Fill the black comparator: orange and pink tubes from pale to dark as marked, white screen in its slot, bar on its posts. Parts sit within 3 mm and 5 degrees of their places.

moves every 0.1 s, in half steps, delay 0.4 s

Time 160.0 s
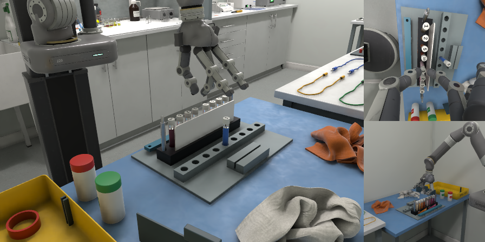C525 R510570442509599492570488430012t500481676i530623658m500517678r470621660e439439489

Rt500499500r500503497
Rt500489504i500496504m500511503r500496503
Rt500469508i500485512m500533507r500485512
Rt500441504i500474518m500545505r500474518
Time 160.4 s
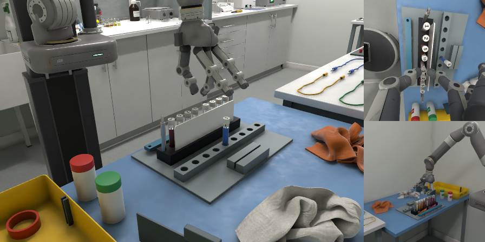C525 R510570442508599492570489430012t500481676i530624657m500517678r470622659e439439489

Rt500441498i500471517m500556497r500472517
Rt500455493m500538495r500479511
Rt500476493m500527494
Rt500488495
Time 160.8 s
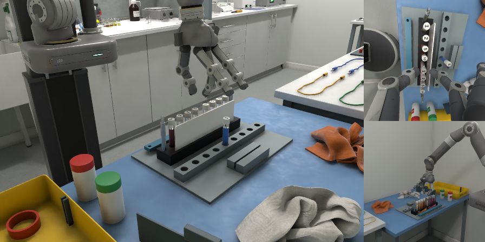C525 R510570442508599492570489430036t500470680i530620661m500530682r470620661e439439489

hold
Rt500497499m500502499
R498500500t500503499i500495500m500496499r500495500
R491500508t500512500i500487500m500488500r500488500
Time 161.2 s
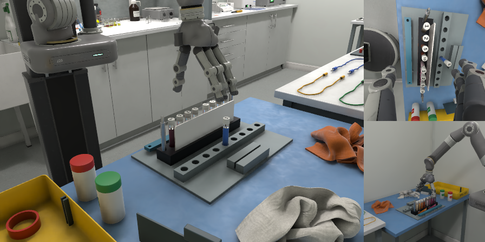C525 R510570442508599492571489430149t500412678i530592678m500584680r470592678e439439489

R483500518498500498500r500489500
R478500523t500510499i500490499m500490499r500490499
R474502525498500498500t500508499i500489499m500490499r500490499
R473502526t500507500i500488500m500489500r500489500
